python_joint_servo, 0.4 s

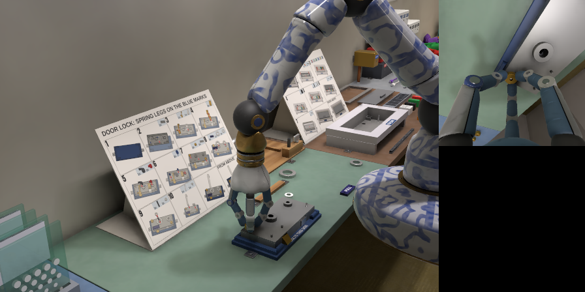R joints -20 35 17 111 -17 36 -124, 424 239 873, 0 0 -100, -99 15 0, 16, tips 0 -18 147, 13 8 146, -12 8 146. Torso joints 550. Base. Camera 71 1113 1426, 41 -84 -36, -90 -43 -2
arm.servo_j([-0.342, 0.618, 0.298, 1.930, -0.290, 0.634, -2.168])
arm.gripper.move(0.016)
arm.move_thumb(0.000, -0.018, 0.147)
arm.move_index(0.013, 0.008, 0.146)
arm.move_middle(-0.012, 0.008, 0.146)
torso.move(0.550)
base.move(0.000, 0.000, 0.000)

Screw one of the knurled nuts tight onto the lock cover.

arm.servo_j([-0.398, 0.613, 0.223, 1.928, -0.220, 0.623, -1.918])
arm.gripper.move(0.000)
arm.move_thumb(0.000, -0.008, 0.143)
arm.move_index(0.003, 0.002, 0.141)
arm.move_middle(0.000, 0.000, 0.140)
